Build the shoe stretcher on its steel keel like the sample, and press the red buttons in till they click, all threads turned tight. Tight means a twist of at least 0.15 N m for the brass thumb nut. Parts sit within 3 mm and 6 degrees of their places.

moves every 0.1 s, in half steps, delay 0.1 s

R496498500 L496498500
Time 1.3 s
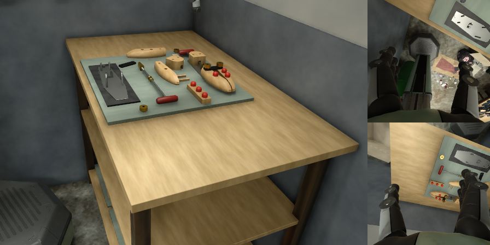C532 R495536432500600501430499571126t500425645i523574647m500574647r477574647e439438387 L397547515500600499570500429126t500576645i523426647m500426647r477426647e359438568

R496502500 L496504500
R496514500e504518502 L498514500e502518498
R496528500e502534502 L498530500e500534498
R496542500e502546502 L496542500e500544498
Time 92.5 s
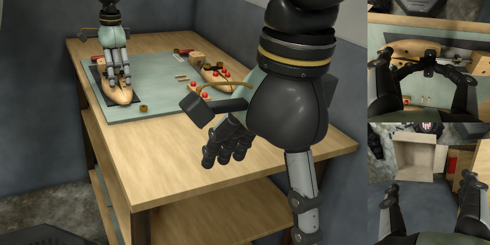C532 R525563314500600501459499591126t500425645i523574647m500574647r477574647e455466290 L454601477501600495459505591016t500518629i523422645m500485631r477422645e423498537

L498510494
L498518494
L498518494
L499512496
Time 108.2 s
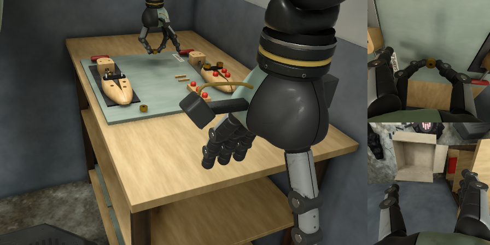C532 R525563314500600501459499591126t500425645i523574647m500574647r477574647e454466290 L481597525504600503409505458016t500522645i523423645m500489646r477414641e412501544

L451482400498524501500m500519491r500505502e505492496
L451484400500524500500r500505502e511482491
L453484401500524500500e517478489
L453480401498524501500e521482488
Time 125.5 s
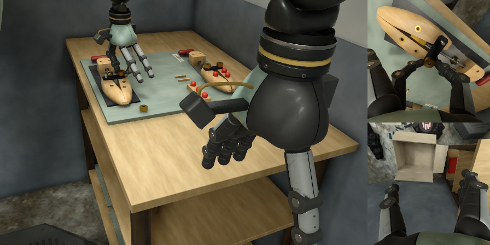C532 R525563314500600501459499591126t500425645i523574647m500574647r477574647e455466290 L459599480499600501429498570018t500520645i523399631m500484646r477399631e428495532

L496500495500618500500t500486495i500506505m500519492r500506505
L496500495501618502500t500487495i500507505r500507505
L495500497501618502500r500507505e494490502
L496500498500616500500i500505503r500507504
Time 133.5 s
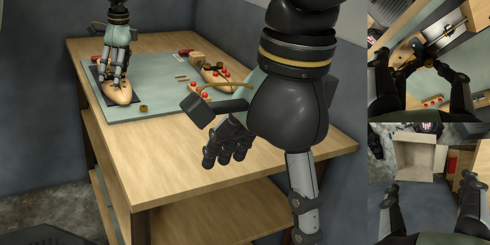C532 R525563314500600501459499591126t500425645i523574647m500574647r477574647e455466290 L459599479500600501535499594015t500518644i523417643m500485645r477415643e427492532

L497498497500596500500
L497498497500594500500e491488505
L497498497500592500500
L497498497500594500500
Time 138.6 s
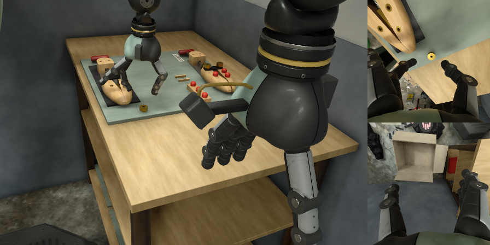C532 R525563314500600501459499591126t500425645i523574647m500574647r477574647e455466290 L479597445496600500600504491052t500536645i523399631m500466647r477397629e450496503

L502512490502488499500i500497497
hold
hold
hold
hold
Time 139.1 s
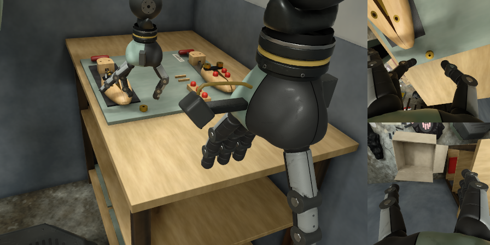C532 R524563314500600501459499591126t500425645i523574647m500574647r477574647e454466290 L479599444496600500600504500052t500536645i523399631m500466647r477397629e452499501

hold
L499502498
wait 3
L499516498499500498500t500497500i500498498m500503500
L499532498t500495500m500505500
L499538498e500520506
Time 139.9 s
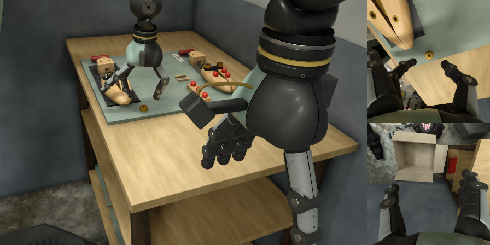C532 R524563314500600501459499591126t500425645i523574647m500574647r477574647e455466290 L479601444497600500600503499051t500535645i523400631m500467647r477397629e452500501

L499536496t500495500m500505500
L498526494t500495500m500505500
L497518497500500500500t500495500m500505500
L499510498t500495500m500505500
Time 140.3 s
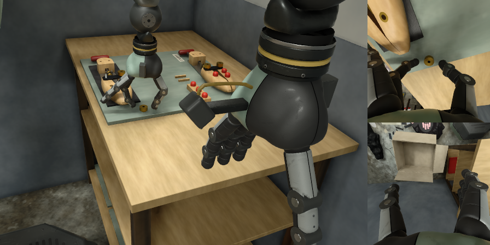C532 R524563314500600501459499591126t500425645i523574647m500574647r477574647e455466290 L480608444497600500600503500040t500530645i523400632m500473647r477397629e453503500

Lt500495500m500505500
Lt500495500m500505500
Lt500495500m500505500
Lt500495500m500505500
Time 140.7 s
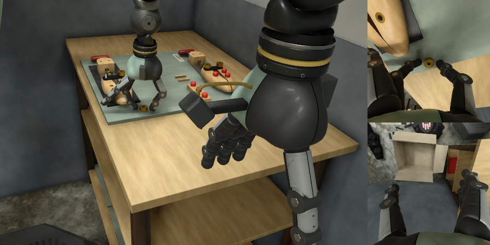C532 R524563314500600501459499591126t500425645i523574647m500574647r477574647e455466290 L480609444497600500600503500028t500524645i523400632m500478647r477397629e452504500

Lt500495500m500505500
Lt500495500m500505500
Lt500498499m500504498
Lt500494497i500500499m500511495r500504504
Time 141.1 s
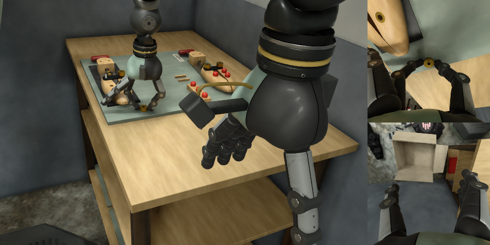C532 R524563314500600501459499591126t500425645i523574647m500574647r477574647e455466290 L480609444497600500600503500020t500520645i523400632m500482647r477397629e452504500

Lt500489495i500503503m500518492r500506505
Lt500488495i500506504m500518492r500506505
Lt500488496i500506504m500518493r500506505
Lt500494498i500507505m500510497r500506505
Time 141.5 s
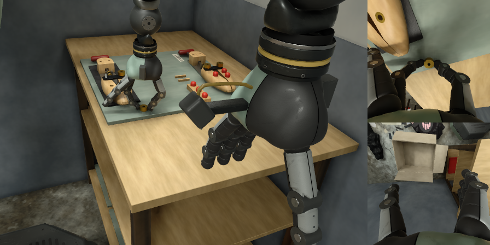C532 R524563314500600501459499591126t500425645i523574647m500574647r477574647e455466290 L480609444497600500600503500017t500519644i523404635m500484646r477402633e452504500

L497498497t500496499i500507504m500507498r500506505
L497492497i500507504
L497478500500494500500i500505503r500503502
L493468504500482500500t500494498i500507504m500510497
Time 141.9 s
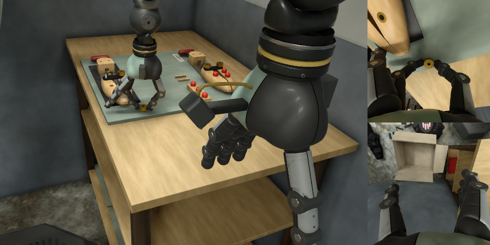C532 R524563314500600501459499591126t500425645i523574647m500574647r477574647e455466290 L479608444497600499600503500018t500520644i523413640m500483646r477409638e452504500

L483472514502454499500t500493498i500506503m500511496r500502501e483486533
L473478523503424497500t500495498i500504502m500508497r500502501e478480542
L465482530502408499500t500494498i500503501m500508497r500503502e472492553
L465484533502402499500t500493498m500510496r500504502e470490552
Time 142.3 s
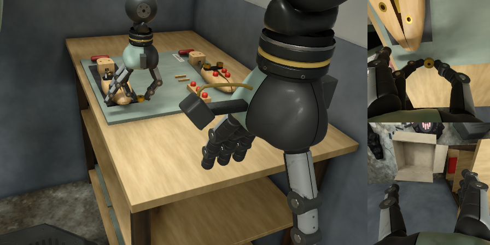C532 R524563314500600501459499591126t500425645i523574647m500574647r477574647e454466290 L476602448498600499595502532018t500520645i523419644m500484646r477412640e450499505

L463486534502402499500t500492497i500502501m500513495e469486547
L463484534502400499500t500490497m500514495e464492554
L463484531502400499500t500489496m500516494r500503502e463504555
L463484531502398499500t500488496i500501500m500518493r500504502e462486551
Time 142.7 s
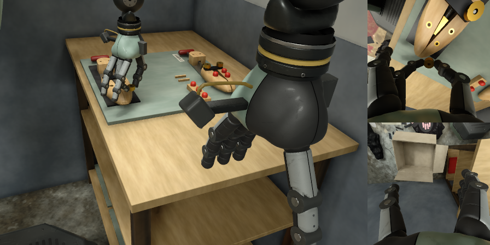C532 R524563314500600501459499591126t500425645i523574647m500574647r477574647e455466290 L469598455499600499549501587018t500519644i523421645m500484646r477416642e444496515

L465484533502400499500e461478546
L463482531500400500500r500501500e456490550
L463482531499400498500r500502500e452504554
L463484534499400498500e451486547
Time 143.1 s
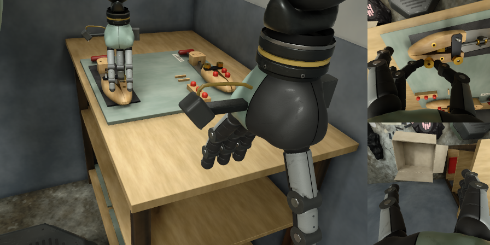C532 R524563314500600501459499591126t500425645i523574647m500574647r477574647e454466290 L461595463501600499476501597017t500519644i523422645m500484646r477419644e437493523

L465484533499402498500r500503501e451478541
L463484531499400498500e448492544
L465488527499406498500e448506547
L470492526499416498500e450510543
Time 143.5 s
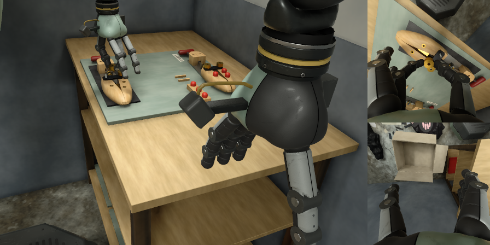C532 R524563314500600501459499591126t500425645i523574647m500574647r477574647e455466290 L453591471502600499416503554017t500519644i523422645m500484646r477422645e428489531

L479502518499438498500e460514534
L485510510500460500500e472518526
L493510501500482500500e480516520
L498504494500496500500e486510512
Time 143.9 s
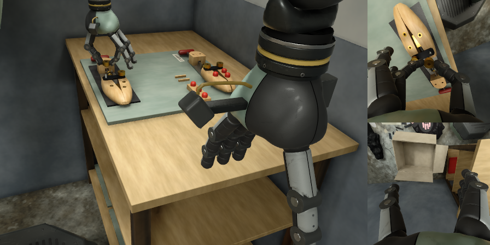C532 R524563314500600501459500591126t500425645i523574647m500574647r477574647e455466290 L448591476503600499400504509017t500519644i523422645m500484646r477422645e422491536

Le488506510
L499500496
L499502496500500500500
L499510493
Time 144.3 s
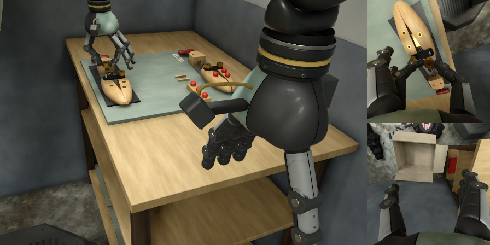C532 R524563314500600501459499591126t500425645i523574647m500574647r477574647e455466290 L448591476504600499400504507017t500519644i523422645m500484646r477422645e422491536

L498520488
L497524487
L497522490
L498518494
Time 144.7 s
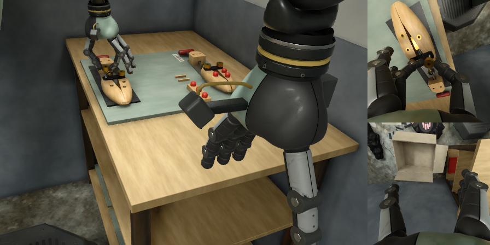C532 R524563314500600501459499591126t500425645i523574647m500574647r477574647e455466290 L448595475503600499400503506017t500519644i523422645m500484646r477422645e424494535

L499512496
L499506496
hold
hold
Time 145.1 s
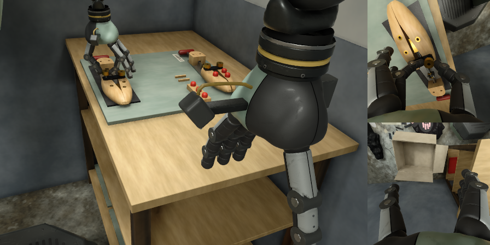C532 R524563314500600501459499591126t500425645i523574647m500574647r477574647e455466290 L448598475503600499400503506017t500519644i523422645m500484646r477422645e425496535

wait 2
L496504495
L496506495
L499508496500510500500
L499508496500522500500
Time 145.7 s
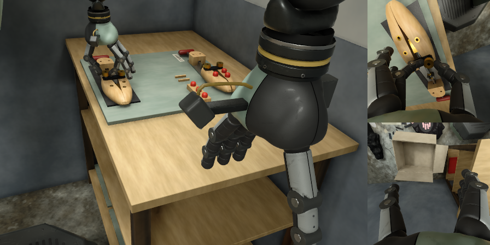C532 R524563314500600501459499591126t500425645i523574647m500574647r477574647e455466290 L448599475503600499400503507017t500519644i523422645m500484646r477422645e425496535

L499504496500542500500
L499504496500562500500e485498510
L499504496500586500500
L499502496500602500500
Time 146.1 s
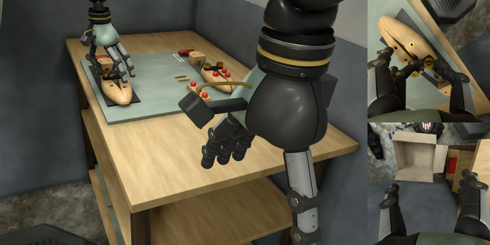C532 R524563314500600501459499591126t500425645i523574647m500574647r477574647e455466290 L448599475503600498410504543016t500518644i523422645m500485646r477422645e424496535

L499504496501610502500e486498512
L499504496501610502500
L499502496500610500500e493494501
L498502494500610500500
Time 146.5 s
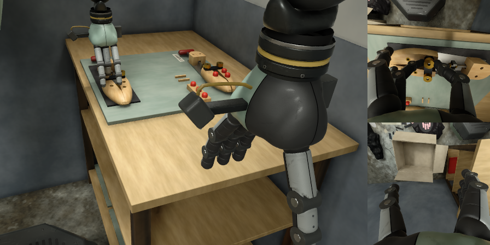C532 R524563314500600501459499591126t500425645i523574647m500574647r477574647e455466290 L448599475501600496469504595016t500519644i523422645m500485646r477422645e424494535

L498504494500612500500
L499504496501614502500e500496500
L499502496501612502500
L499502496501610502500e502492499
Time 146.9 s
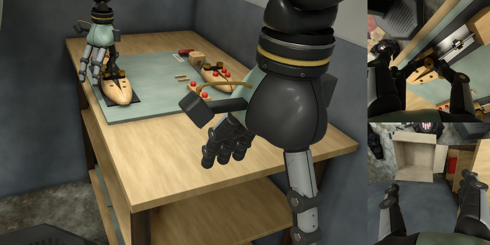C532 R524563314500600501459500591126t500425645i523574647m500574647r477574647e455466290 L448599475498600497550504587016t500519644i523422645m500485646r477422645e425492534

L499504496500610500500
L498504494500612500500e503490495
L499502496501610502500
L499502496501612502500
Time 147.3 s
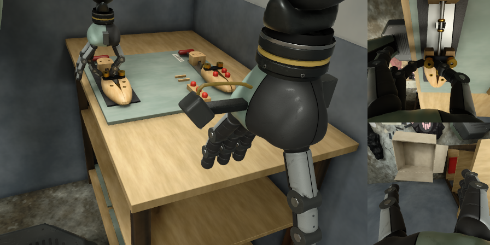C532 R524563314500600501459500591126t500425645i523574647m500574647r477574647e455466290 L448599475497600500598503522016t500519644i523422645m500485646r477422645e428489531

L499504496500610500500e500492497
L498504494500610500500
L498502494501612502500
L499502496501614502500
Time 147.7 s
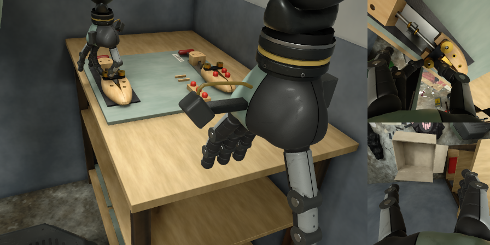C532 R524563314500600501459500591126t500425645i523574647m500574647r477574647e455466290 L448599475498600502582503443016t500519644i523422645m500485646r477422645e430485528

L498504494500612500500
L498502494500610500500e487516516
L498502494501612502500
L498504494501610502500
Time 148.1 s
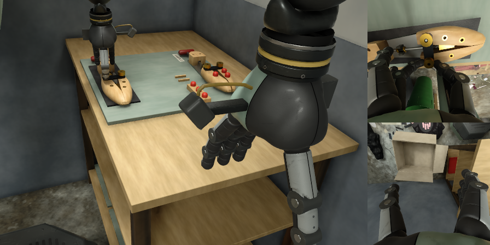C532 R524563314500600501459499591126t500425645i523574647m500574647r477574647e455466290 L448599475500600504514504401016t500518644i523422645m500485646r477422645e431485527

L498502494500612500500
L496502495498612501500e480496517
L496504495500612503500
L498504494501604502500
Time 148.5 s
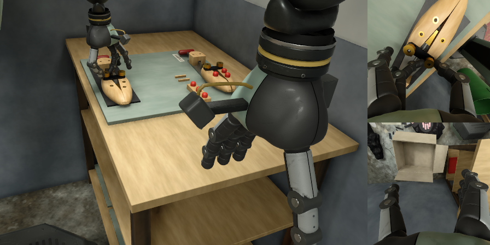C532 R524563314500600501459499591126t500425645i523574647m500574647r477574647e455466290 L448599475503600502436503423016t500518644i523422645m500485646r477422645e430484527

L498502494500566500500
hold
hold
hold
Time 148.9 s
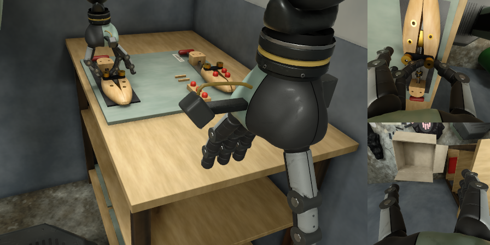C532 R524563314500600501459499591126t500425645i523574647m500574647r477574647e455466290 L448599475504600501411504454016t500518644i523422645m500485646r477422645e429483527

L497504497500494500500t500492497m500513495
L497502497500484500500t500497499m500505499
L497500497501460502500t500501500m500499500
L499500496501434502500e495508510
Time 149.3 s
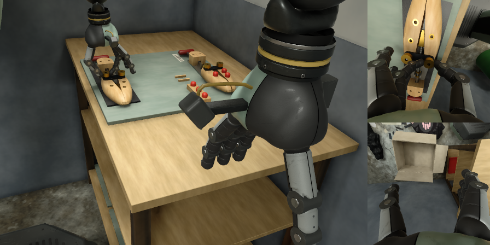C532 R524563314500600501459499591126t500425645i523574647m500574647r477574647e455466290 L448599475504600501416504446018t500519644i523422645m500484646r477422645e429483528

L499500496500412500500t500501500
L499500496499396498500t500501500m500500499
L497500497499388498500t500503500i500498499m500498500r500498499e489516515
L497500497500388500500t500504500m500496500
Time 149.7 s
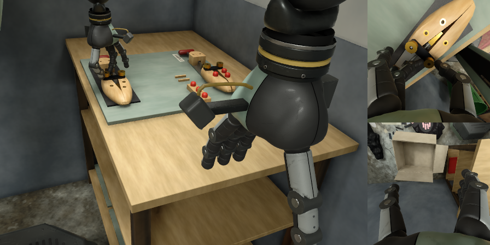C532 R524563314500600501459499591126t500425645i523574647m500574647r477574647e455466290 L448599475502600502470503405021t500521645i523422645m500482646r477422645e430485528

L499500496500390500500t500503500i500493497r500493497
L498502494499388498500t500501500i500488493r500485492e484518521
L498502494499388498500i500486492r500484490
L499500496499388498500i500487492m500499500r500486490
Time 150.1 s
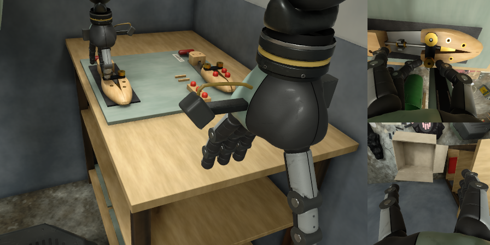C532 R524563314500600501459499591126t500425645i523574647m500574647r477574647e455466290 L448599475499600502550502413028t500524645i523413640m500478646r477412640e430487529

L499500496499388498500i500490493r500490492e483518517
L499502496499388498500i500492494
L499500496500388497500i500494495r500496497
L499500496502390499500t500501500e486516517
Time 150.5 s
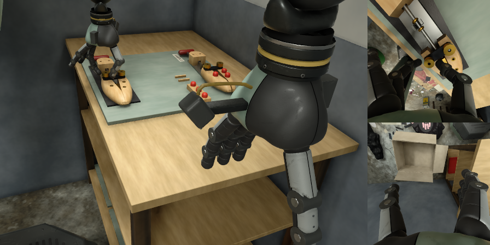C532 R524563314500600501459499591126t500425645i523574647m500574647r477574647e455466290 L448599475499600500598501479028t500524645i523400631m500478646r477400631e428490531

L498502494500390500500r500498499
L498502494499388498500i500498498
L499500496500388497500e485514513
L499500496502388499500
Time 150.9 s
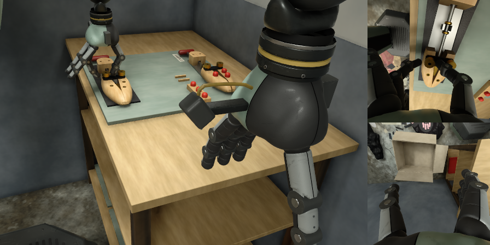C532 R524563314500600501459499591126t500425645i523574647m500574647r477574647e455466290 L448599474500600499581501558029t500524645i523399631m500478646r477397629e427493533

L499500496502390499500
L499500496502388499500
L499500496500386500500e488512510
L500502494500390500500
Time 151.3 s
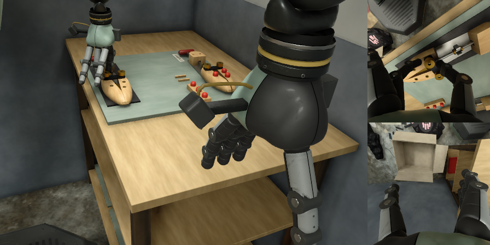C532 R524563314500600501459499591126t500425645i523574647m500574647r477574647e455466290 L448599474500600500512500599029t500525645i523399631m500478646r477397629e427495533

L500502494502388499500
L499502496502388499500e488516513
L499502496500388500500
L499502496500388500500
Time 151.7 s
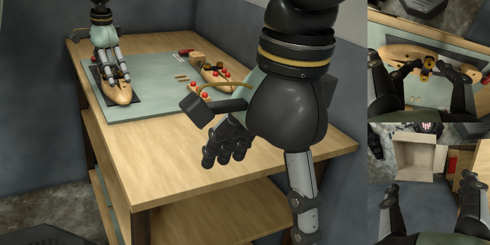C532 R524563314500600501459499591126t500425645i523574647m500574647r477574647e455466290 L448599474500600501433499575029t500525645i523399631m500478646r477397629e427497533

L497502497500390500500e485514513
L499502498501396502500
L500502497500434500500
L499502496500478500500
